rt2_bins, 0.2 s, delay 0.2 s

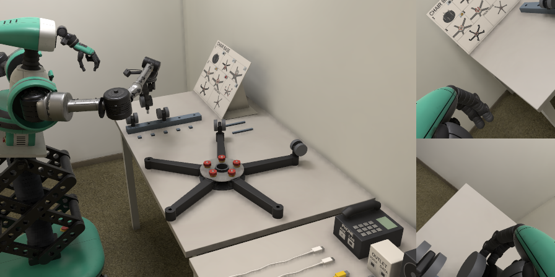R 532 38 140, 0 1 -100, 0 100 1, 41, tips 15 19 124, 24 76 125, 6 75 125, -10 42 56, -22 42 51. L 354 462 183, 0 1 -100, -97 25 0, 38, tips 15 -20 124, 24 -74 126, 6 -73 126, -10 -40 66, -22 -39 60. Base. Camera 95 -1895 954, 31 83 -46, 93 -37 -3

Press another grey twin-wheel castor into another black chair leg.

0 126 123 128 128 128 131 186 128 128 128 128 128 128 128 128 128 128 128 128 128 128 128 128 128 128 128 128 128 154 128 128 128 128 128 128 128 128 128 128 128 128 128 128 128 128 128 128
